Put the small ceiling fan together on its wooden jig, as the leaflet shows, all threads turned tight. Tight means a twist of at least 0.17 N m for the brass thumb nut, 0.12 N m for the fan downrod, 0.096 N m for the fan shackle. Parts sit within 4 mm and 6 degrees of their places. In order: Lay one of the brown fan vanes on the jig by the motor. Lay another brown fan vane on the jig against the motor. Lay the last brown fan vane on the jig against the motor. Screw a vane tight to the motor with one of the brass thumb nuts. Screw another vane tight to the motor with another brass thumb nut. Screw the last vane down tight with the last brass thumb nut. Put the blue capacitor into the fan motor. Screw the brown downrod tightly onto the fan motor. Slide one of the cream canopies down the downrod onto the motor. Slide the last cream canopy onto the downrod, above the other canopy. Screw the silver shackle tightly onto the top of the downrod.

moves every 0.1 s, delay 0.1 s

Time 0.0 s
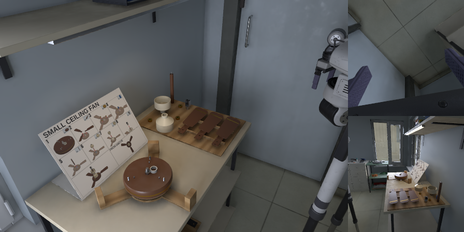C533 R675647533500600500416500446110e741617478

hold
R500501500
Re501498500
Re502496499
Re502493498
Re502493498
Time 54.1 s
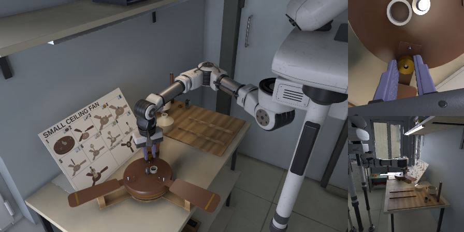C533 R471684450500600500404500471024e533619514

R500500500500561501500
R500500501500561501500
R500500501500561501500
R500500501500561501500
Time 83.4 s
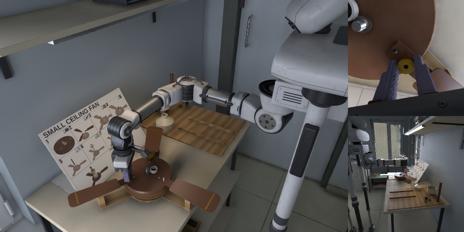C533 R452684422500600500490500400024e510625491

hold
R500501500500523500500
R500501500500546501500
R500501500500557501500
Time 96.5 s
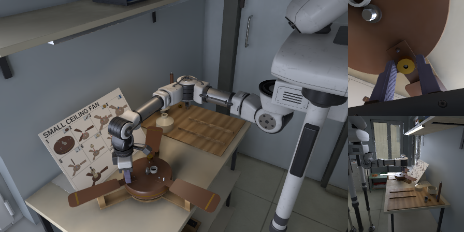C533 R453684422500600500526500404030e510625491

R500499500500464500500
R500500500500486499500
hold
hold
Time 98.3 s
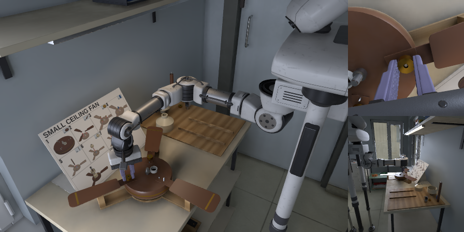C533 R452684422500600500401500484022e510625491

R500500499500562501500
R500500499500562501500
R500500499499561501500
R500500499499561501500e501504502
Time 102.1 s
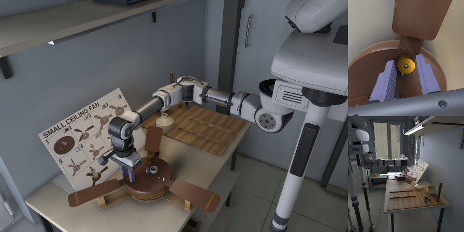C533 R452684421500600500412500548030e510625491

R500500500500439499500
R500500500500439500500
R500500500500439500500
R500500500501439500500e500503500
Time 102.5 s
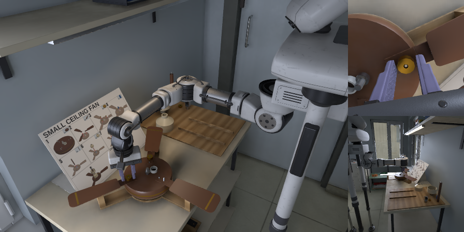C533 R452684421500600499407500462030e510625491

R500500500501439500500
R500500500500439500500
R500500500500439500500
R500500500500439500500
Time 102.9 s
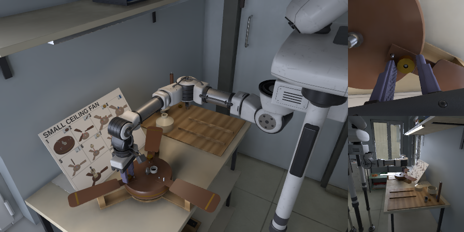C533 R452684422500600500481500402030e510625491

R500500500500439500500
R500500500501443499470
R500500500501463500500
R500500500500485500500
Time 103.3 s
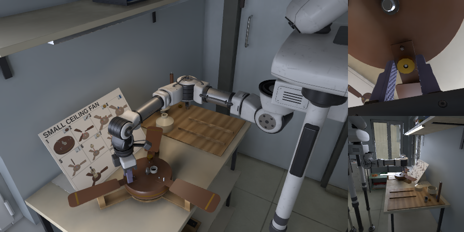C533 R453684421500600500554500416030e510625491

hold
hold
hold
hold
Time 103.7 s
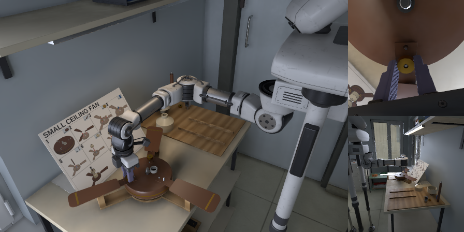C533 R452684422500600500564500424024e510625491

hold
R500500500500525500500
R500500500500550500500e500502500
R500500500500560500500
R500500500500561500500
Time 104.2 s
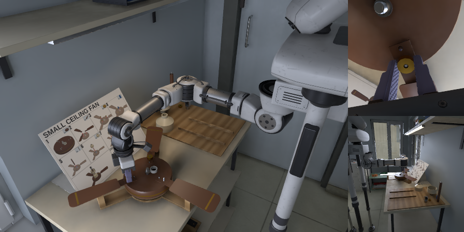C533 R452684422500600500524500403024e510625491

R500500500500561500500
R500500500500561500500e500501500
R500500500500561501500
R500500500500561501500
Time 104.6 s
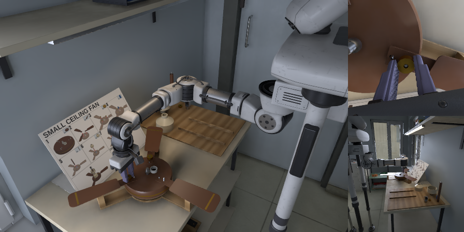C533 R452684422500600500440500420024e510625491

R500500500499561501500
R500500500499561500500e500503501
R500500500499561500500
R500499500500561501500
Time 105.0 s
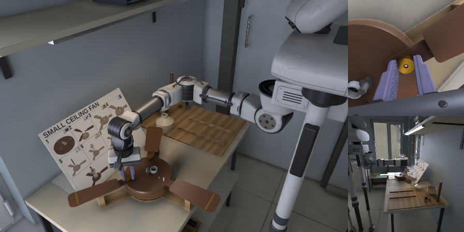C533 R452684421500600500400500506024e510625491

R500499500500561501500
R500499500500561500500
R500499500500561500500
R500499500500561500500e500502500
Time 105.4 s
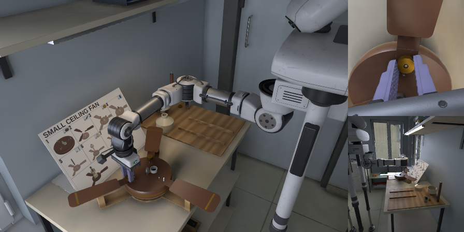C533 R452684421500600500433500574023e510625491

R500499500500562501500
R500499500500562501500
R500499500500561500500
R500499500500561500500
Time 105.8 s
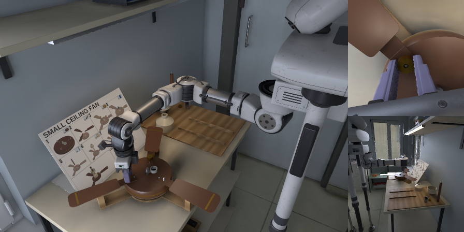C533 R452684422500600500516500599023e510625491

R500499500500561500500e500501500
R500499500500561501500
R500499500500561501500
R500499500500561500500
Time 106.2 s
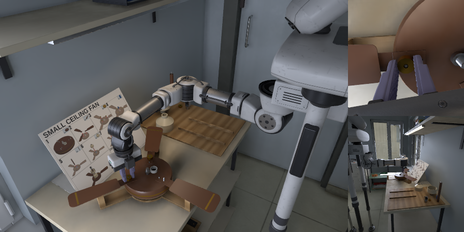C533 R452684422500600500586500551023e510625491

R500499500499561500500e500503501
R500499500499557501510
R500499500500537500507
R500499500500514500500
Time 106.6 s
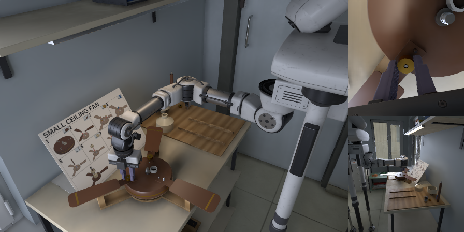C533 R452684422500600500596500471025e510625491

hold
hold
R500500500500500500500
hold
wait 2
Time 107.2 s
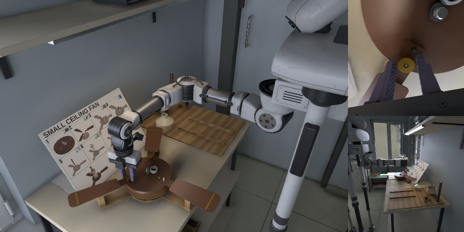C533 R452684422500600500594500466030e510625491

hold
R500500500500477500500
R500500500500453500500
R500500500500443500500
R500500500500443500500
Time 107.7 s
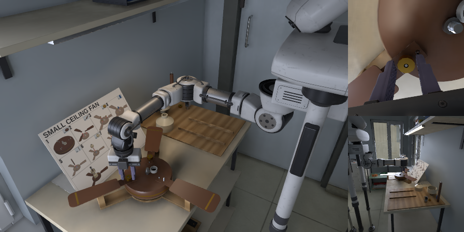C533 R452684422500600500598500518030e510625491

R500500500500442500500
R500500500501442500500
R500500500501442500500e500503500
R500500500500442500500
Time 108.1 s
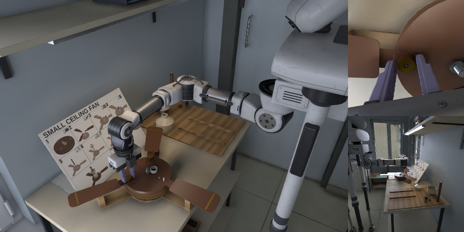C533 R452684421500600500561500579030e510624491

R500500500500443499500
R500500500500443500500
R500500500500442500500
R500500500500442500500
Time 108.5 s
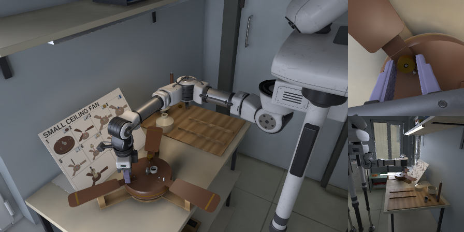C533 R452684422500600500472500596030e510625491

R500500500500442500500
R500500500500442500500
R500500500501442500500
R500500500501443500500e500503500
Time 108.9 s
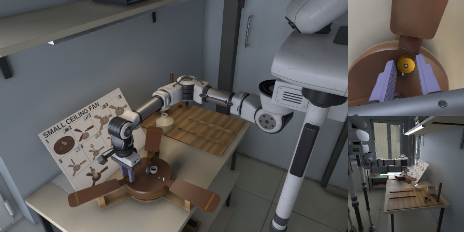C533 R452684422500600500415500552030e510625491

R500500500500443500500
R500500500500442499500
R500500500500442500500
R500500500500446500469
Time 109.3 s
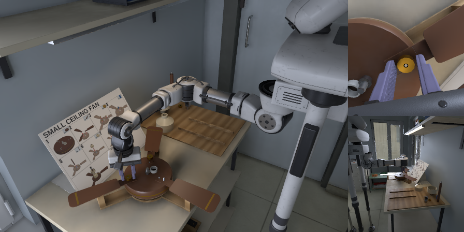C533 R452684422500600500404500472030e510625491

R500500500500466500500
R500500500500487500500
hold
hold
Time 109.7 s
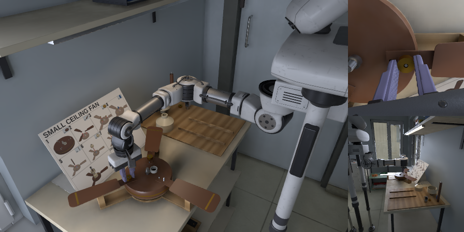C533 R452684422500600500424500436024e510625491

hold
R500500500500523500500
R500500500500546500500
R500500500500557500500e500501500
R500500500500558500500
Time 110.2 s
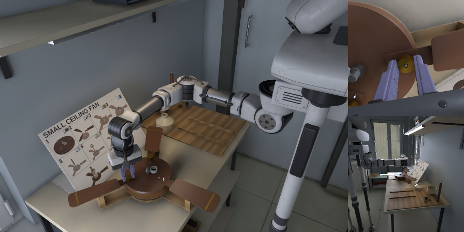C533 R452684422500600500407500463024e510625491

R500500500500558500500
R500500500500557500500
R500500500500557500500e500503501
R500500500500558501500
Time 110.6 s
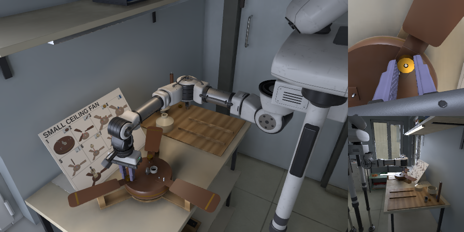C533 R452684422500600500410500544024e510625491

R500500500500558501500
R500500500500558501500
R500500500500558500500
R500500500500557500500
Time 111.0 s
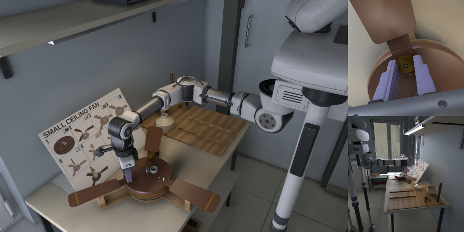C533 R452684422500600500473500596024e510625491

R500500500500557501500
R500500500500558501500
R500500500500558500500e500503500
R500500500499558500500
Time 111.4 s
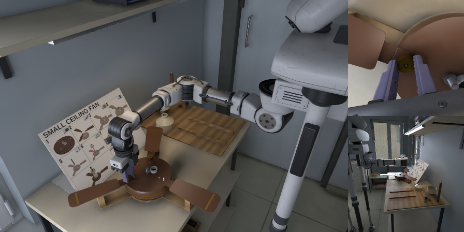C533 R452684421500600500553500585024e510624491

R500500500499558500500
R500500500500558501500
R500499500500558500500
R500499500500554500507
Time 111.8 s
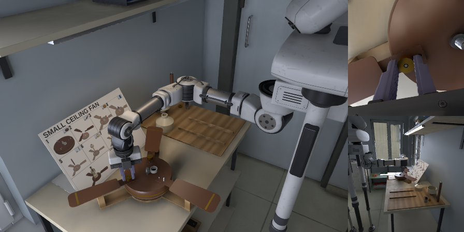C533 R452684422500600500598500517023e510625491

R500500500500535500500
R500500500500514500500
hold
hold
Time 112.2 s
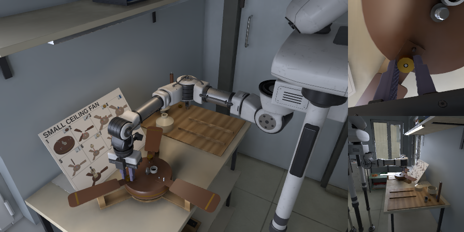C533 R452684421500600500595500468027e510624491

hold
hold
hold
R501488501
R503477503e503492504
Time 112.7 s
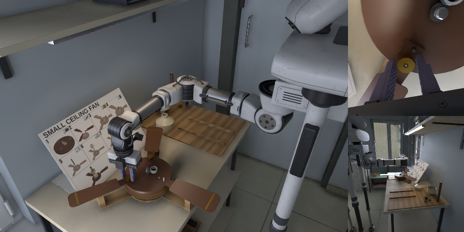C533 R453684421500600500594500467030e510625491

R514473515500502500500
R526479529500504500503
R535487541500505500500
R541496546500505500500
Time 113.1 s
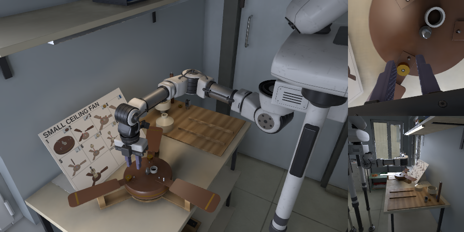C533 R462673432499600500593501462031e519620502

R543501548500505499500e547503544
R543502549500505499500e551505541
R542501550500506499500e555506538
R541501551500506499503
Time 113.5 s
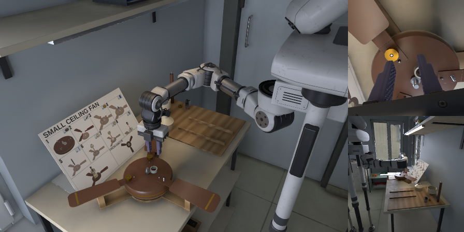C533 R478673449499600500590501456033e535621515

R539501553500507499500
R536502555500508499500
R531501557500510500500
R527501559500511500500e561506512
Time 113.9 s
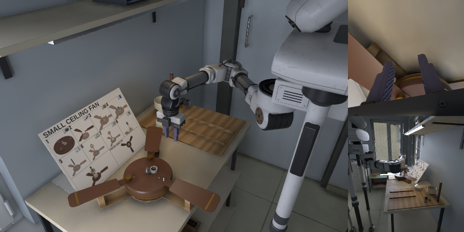C533 R496674474499600499583500445036e568622528

R522500561500512499500e554507507
R518500562501513499500
R513500563501514499500
R509501564500515500503
